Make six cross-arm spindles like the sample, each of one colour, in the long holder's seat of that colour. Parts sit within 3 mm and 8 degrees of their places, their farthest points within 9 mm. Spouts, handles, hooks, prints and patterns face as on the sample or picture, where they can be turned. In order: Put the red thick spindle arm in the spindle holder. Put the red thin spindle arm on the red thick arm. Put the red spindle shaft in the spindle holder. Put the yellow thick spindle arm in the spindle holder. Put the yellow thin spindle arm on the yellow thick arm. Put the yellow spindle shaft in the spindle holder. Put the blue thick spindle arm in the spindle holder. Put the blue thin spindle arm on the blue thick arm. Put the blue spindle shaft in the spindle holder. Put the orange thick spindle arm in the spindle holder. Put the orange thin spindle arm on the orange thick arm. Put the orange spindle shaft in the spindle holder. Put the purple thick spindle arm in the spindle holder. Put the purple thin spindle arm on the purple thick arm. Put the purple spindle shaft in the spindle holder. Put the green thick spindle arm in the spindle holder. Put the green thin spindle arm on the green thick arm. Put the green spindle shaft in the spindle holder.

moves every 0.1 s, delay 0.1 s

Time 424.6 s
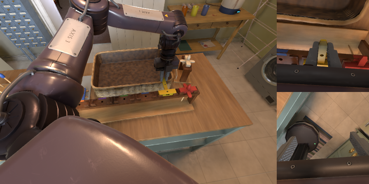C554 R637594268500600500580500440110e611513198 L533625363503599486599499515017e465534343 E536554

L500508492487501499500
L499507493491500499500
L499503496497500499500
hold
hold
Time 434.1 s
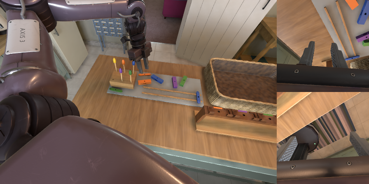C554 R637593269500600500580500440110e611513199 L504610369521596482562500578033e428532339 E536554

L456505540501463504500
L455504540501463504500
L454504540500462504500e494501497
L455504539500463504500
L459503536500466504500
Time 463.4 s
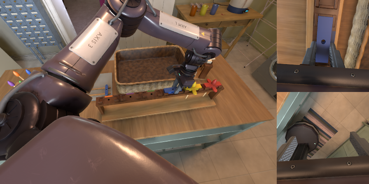C554 R637594269500600500580500440110e611513199 L546628349485599498485500599025e489531336 E536554

hold
hold
L498501500500500500511
hold
hold
L498501499
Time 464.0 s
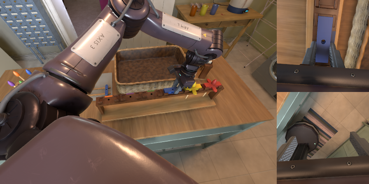C554 R637594269500600500580500440110e611513199 L546629349483599498485500599025e490532335 E536554

hold
hold
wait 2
L499495500
L498489500
L493485499500502499500
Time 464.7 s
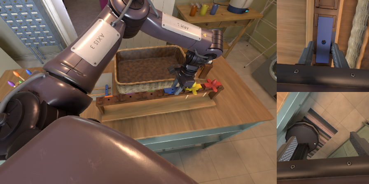C554 R637594269500600500580500440110e611513199 L546628349483599498485500599036e490531335 E536554

L486485499500505498496
L474489501500510497500
L462494502500515496500e460485510
L451495503500520495500
L443494503499523494500
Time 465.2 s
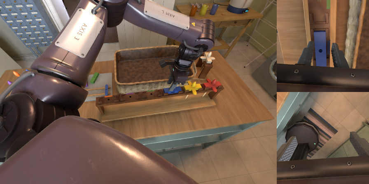C554 R637594269500600500580500440110e611513199 L536621349487599500500500600033e476524339 E536554

L439496502498525494500
L439497503498525494500
L440501506498525494500
L441506509497525495500e435521489
L443511513496525496500e440528486
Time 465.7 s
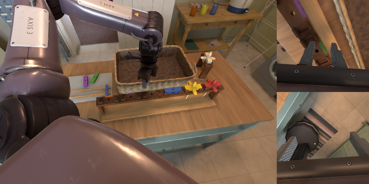C554 R637593269500600500580500440110e611513199 L505619352500600501545499590032e436523339 E536554

L444515517496524496500e450532484
L444517518496524496500
L445518518496524496500
L445518518496524497500e477523486
L444517518495524497500e485519490
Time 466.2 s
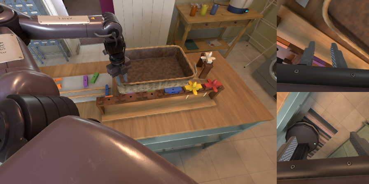C554 R637593269500600500580500440110e611513199 L474627361507599491579500561032e409540329 E536554

L445518519495524498500
L449520519495523498500
L460525520496520499500
L474529521497516500500
L490532520499511500500e528502522
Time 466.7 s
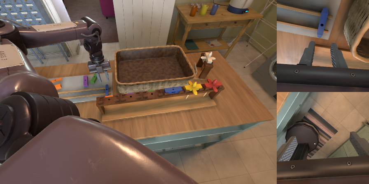C554 R637593269500600500580500440110e612513200 L447638372506598479597500523032e407545328 E536554

L502533517500506500500e528508521
L506525511e523509515
L506515506
L503507502
hold
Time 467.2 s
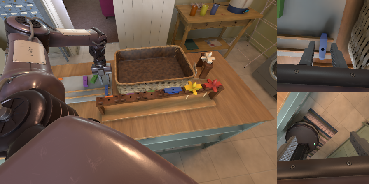C554 R637594269500600500580500440110e611513199 L445652381503597476599500512032e418548336 E536554

L500500499500500500500
hold
hold
L501500498
hold
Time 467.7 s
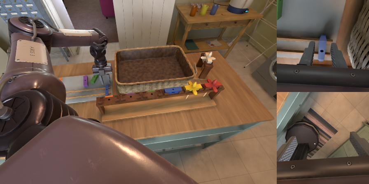C554 R637593269500600500580500440110e611513199 L446653381503597476599500513032e419549337 E536554

L500501497
L499504496
L500509496
L500512495500499500500
L500512495e502509500
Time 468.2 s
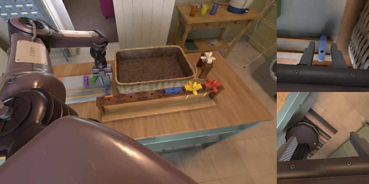C554 R637593269500600500580500440110e611513199 L446655380503597476599500512032e419549337 E536554

L500510496
L500507497
hold
hold
L501500499501500500468
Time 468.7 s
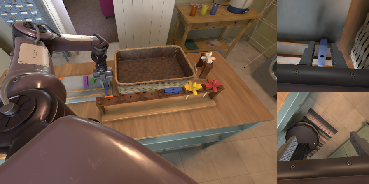C554 R637593269500600500580500440110e611513199 L446659379503597476599500513032e419552337 E536554

hold
hold
hold
hold
hold
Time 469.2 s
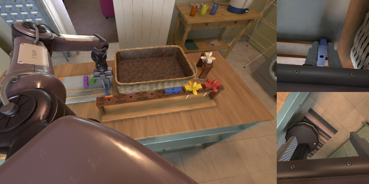C554 R637593269500600500580500440110e611513199 L446659379503597477599500513017e419552337 E536554

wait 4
L501500497
hold
hold
hold
L500494500
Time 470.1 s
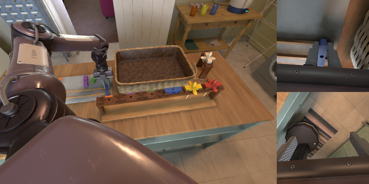C554 R637593269500600500580500440110e611513199 L446659379503597477599500513017e419552336 E536554

L500486502
L500475505
L501464508
L502453512
L505447514e511481505
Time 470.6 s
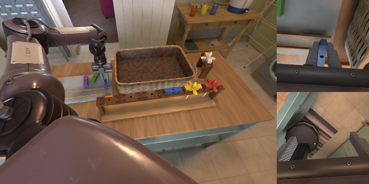C554 R637593269500600500580500440110e612513199 L446646382503597477599500513017e417549336 E536554

L513452510e515474506
L522460506501500501500e519473507
L534473499502500501500e517481506
L546485493503500500500e516488506
L554494489503500500500
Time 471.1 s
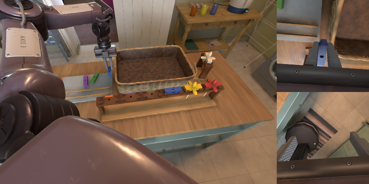C554 R637593269500600500580500440110e611513199 L459624386503598479599500513017e422537337 E536554

L558499487504500500500
L560501486504500500500
L561500487504499500500
L560501486504499500500
L560501486504500500500e541494508
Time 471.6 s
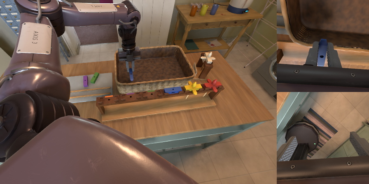C554 R637593269500600500580500440110e611513199 L491624380502599486599500514017e434535342 E536554

L559500486504500500500
L559500487504500500500
L559501487504500500500
L557500488504499500500
L550500489504499500500
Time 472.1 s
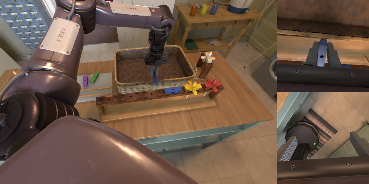C554 R637593269500600500580500440110e611513199 L524624373501600493599500514017e456534344 E536554

L541500490503500500500
L527500493502500500500
L515501496
L506501498
hold
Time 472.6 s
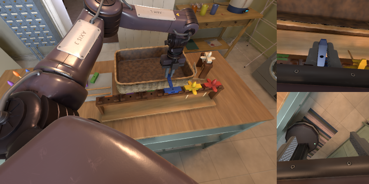C554 R637593269500600500580500440110e611513199 L541624370500600497599500515017e474535342 E536554

hold
hold
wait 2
L497500500
hold
hold
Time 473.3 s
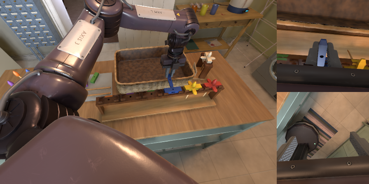C554 R637593269500600500580500440110e611513199 L541623370501600497599500515017e474535342 E536554

hold
L499502497
L499503494
L499504493
L500503493
L501502493
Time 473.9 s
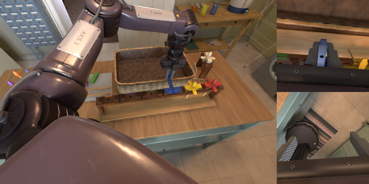C554 R637593269500600500580500440110e611513199 L540624368501600497599500515017e473535343 E536554

L501502495
L498501496
L496501496
L498502495
L501503495497501500500
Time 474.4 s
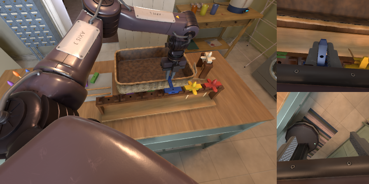C554 R637593269500600500580500440110e611513199 L541625366501600498599499516017e472535342 E536554

L501505496492500499500
L499507496488500498500
L498505498491500498500
hold
hold
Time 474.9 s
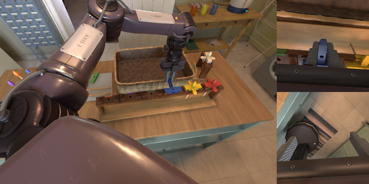C554 R637593269500600500580500440110e611513199 L541627365503599484599500515017e475538343 E536554

L498500498
hold
hold
hold
L499503496497500500500e509497497
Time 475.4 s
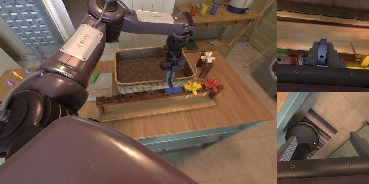C554 R637593269500600500580500440110e611513199 L541627365503599484599500515017e475539343 E536554

L500504491494500499500e509498497
L502502483495500499500e505497498
L502501477
L502501479
L500501484
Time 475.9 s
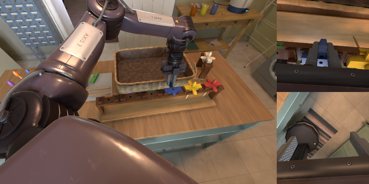C554 R637593269500600500580500440110e611513199 L542628357504597478599500515017e475537342 E536554

L499501491499500500500
L499500497
hold
hold
L499501499500500500510
L499501499500500500509
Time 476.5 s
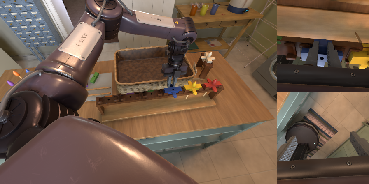C554 R637593269500600500580500440110e611513199 L543628355503597477599500515017e474537343 E536554

hold
hold
hold
hold
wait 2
L498494500
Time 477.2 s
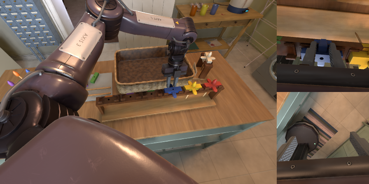C554 R637593269500600500580500440110e611513199 L543628355503597477599500515026e474537343 E536554

L497489502
L492487505501500500500
L484488508503500500507
L472492514504500500500
L461497519506500501500
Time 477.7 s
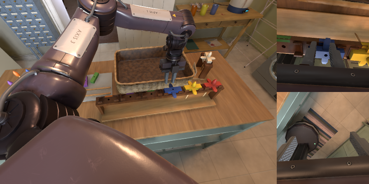C554 R637593269500600500580500440110e611513199 L538622358503598480599500515026e470534343 E536554

L451500524507499501500
L446500526508499501500
L443500528509500502500e461495498
L443500527509500502500e463494495
L444500527508499502500
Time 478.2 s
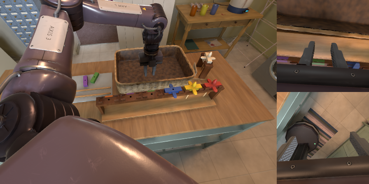C554 R637593269500600500580500440110e611513199 L511622372501600494599500516033e449532344 E536554

L444500527508499502500
L444499528509500502500
L443499528509500502500
L444499527509499502500e467505487
L444499527509499501500e469506486
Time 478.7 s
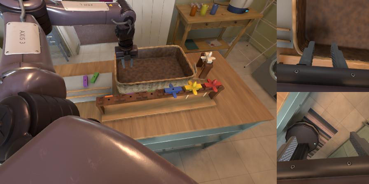C554 R637593269500600500580500440110e611513199 L480621388498599510599500517033e426533338 E536554

L445499527509500501500e471511486
L444499527509499502500e473517486
L443499525509498502500e474521485
L442498522508498502500e476520484
L441497518507497502500
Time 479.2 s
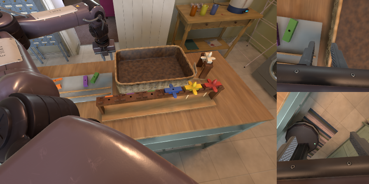C554 R637593269500600500580500440110e611513199 L449621403496597526598499519033e409542329 E536554

L441497514507495502500
L440496510506494502500
L439495507505493502500
L439495503504492501500
L439495498503491501500
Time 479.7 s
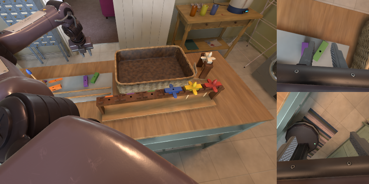C554 R637593269500600500580500440110e612513200 L416618410489593535596500529033e397551318 E536554

L439495494502490501500
L439494492502490501500
L439494490502489501500
L439494488501488501500e496507492
L440495485500488501500e498506495
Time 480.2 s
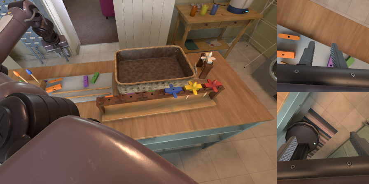C554 R637593269500600500580500440110e612513200 L382616407482592535588499547033e392556310 E536554

L441496482500489501500
L443498476499489501500
L446500470497489501500
L451502466496490500500
L457503465496492500500e498501496
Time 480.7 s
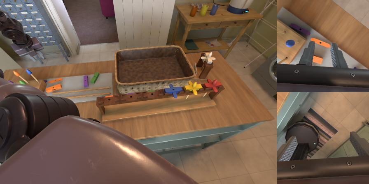C554 R638593269500600500580500440110e612513200 L351615395475593527577502564033e390558306 E536554

L467505471497494500500
L476506478498495500500
L486508487499497500500
L495510494
L500507498
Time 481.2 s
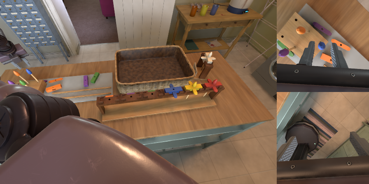C554 R638593269500600500580500440110e612513200 L337618384474594521571504571033e389558304 E536554

hold
hold
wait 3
L502499498
hold
hold
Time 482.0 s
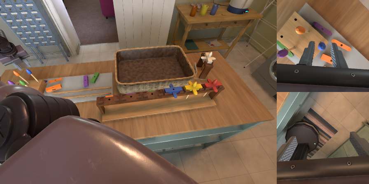C554 R638593269500600500580500440110e612513200 L337619384474594521571504571033e389559303 E536554

hold
L500506497
L500511496501499501500
L500516496
L500519497
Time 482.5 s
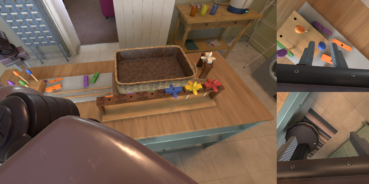C554 R638593269500600500580500440110e612513200 L337621383473594521570504571033e388560302 E536554

L500517498
L500513498
L500507498e502505503
L500502498e501502502
Le501501502
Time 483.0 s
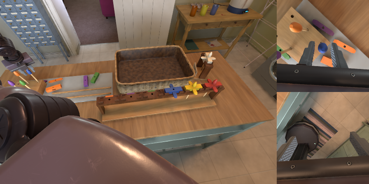C554 R638593269500600500580500440110e612513200 L337629383472594521570504571033e388563301 E536554

L501499498500500500467
hold
L500500499
L500500499
hold
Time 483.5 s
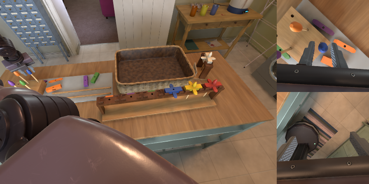C554 R638593269500600500580500440110e612513200 L337629383473594521570504571033e389563301 E536554

hold
hold
hold
L501494499
L501486499
L501473499
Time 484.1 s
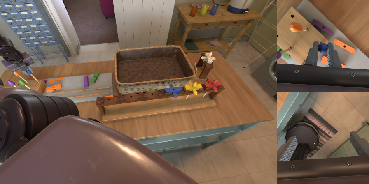C554 R638593269500600500580500440110e612513200 L337628383473594521570504572017e389563301 E536554

L502463500
L505463503501501500500
L509469508501502501500
L517481518501504501500
L526491529503506501500
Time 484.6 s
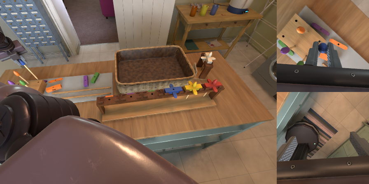C554 R638593269500600500580500440110e612513200 L339611385473593523571503570017e389557303 E536554

L534496539504508502500
L540497545505510502500
L545496544505510502500
L549495540504510501500
L554494533503509500500
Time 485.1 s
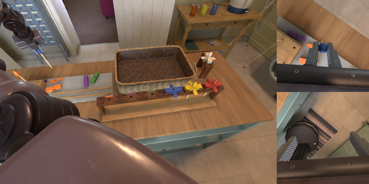C554 R638593269500600500580500440110e612513200 L358608406474591533581502559017e393553312 E536554

L557493527503508500500
L560492519502508500500
L562492511501507500500
L563491506500507500500
L563491503499506499500
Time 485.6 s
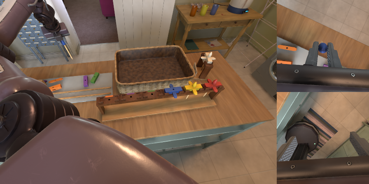C554 R637593269500600500580500440110e612513200 L390604421479589540589500546017e398549319 E536554

L563491502499506499500
L564491501500506499500e518487516
L564491498500505499500
L563490494499504500500
L562493489
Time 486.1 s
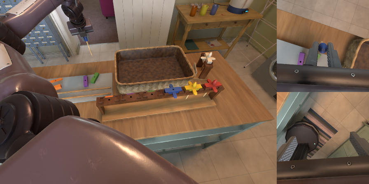C554 R637594269500600500580500440110e612513199 L424599422484589542593500536017e405544326 E536554

L562492486499501499500e525481516
L561493482e525475513
L559491478499500499500e528471512
L558494472498498499500e532469511
L555495469498497499500e534468508
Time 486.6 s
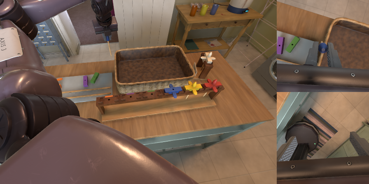C554 R637593269500600500580500440110e611513199 L458595414486590540594500534017e417534334 E536554

L554495466498496499500e536470506
L552496463499495499500e538472505
L550497460499494499500e540472502
L549497459498493499500e543474500
L548497458498493499500e547476497
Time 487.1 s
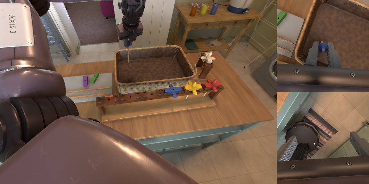C554 R637593269500600500580500440110e611513199 L487592396483591537591500541017e435518336 E536554

L549497458498494499500e551472491
L549496458498494499500e553472486
L549496458498493499500e553477483
L548497459499493499500e552482480
L548498459499493499500e551486477
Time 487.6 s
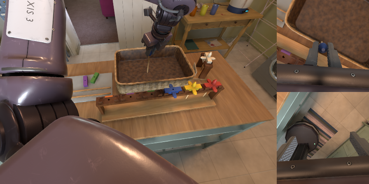C554 R637593269500600500580500440110e611513199 L514590374480593532585500553017e461504330 E536554

L547498460498494498500e548492477
L544497462498494498500e544496477
L536498468499495499500e538498478
L527500476499497499500e529502483
L515504486499498499500
